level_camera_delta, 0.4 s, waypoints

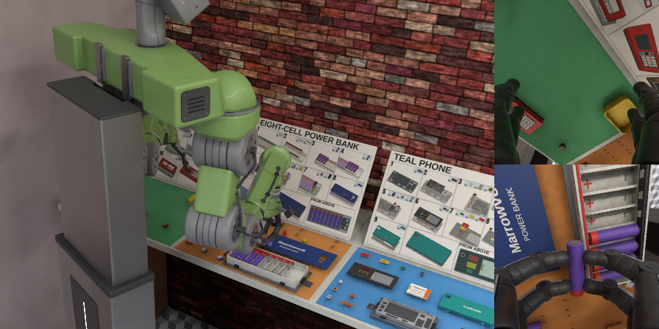R 77 987 1482, -10 99 -11, -61 -15 -77, 12, tips 18 -15 130, 18 14 130, -18 14 130, -18 -14 130. L -244 919 1811, 0 100 -1, 96 0 29, 126, tips 18 74 147, 18 -74 147, -18 -74 147, -18 74 147. Base. Camera 1029, 2 45 90, 100 -4 0

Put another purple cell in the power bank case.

R502500487498536501488t500504498i500493496m500493496r500508496 L500500500 B500500500
